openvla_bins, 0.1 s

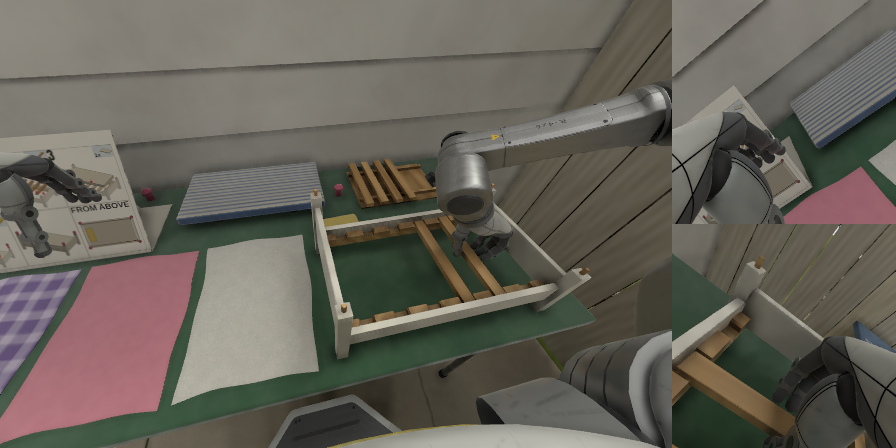R 304 58 549, 0 70 72, 98 -14 13, 33, tips 14 26 134, 25 75 136, 6 75 135, -12 76 131. L -436 -8 389, 0 70 72, 21 70 -68, 104, tips 9 10 133, 25 -112 135, 6 -113 135, -11 -113 131. Base. Head -12 46. Camera 507, 0 -69 -72

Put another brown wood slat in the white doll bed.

128 122 124 128 128 128 81 128 128 128 128 128 128 128 128 128 128 128 128 128 128 128 128 128 128 255 128 128 128 128 128 128 128 128 128 128 128 128 128 128 128 128 128
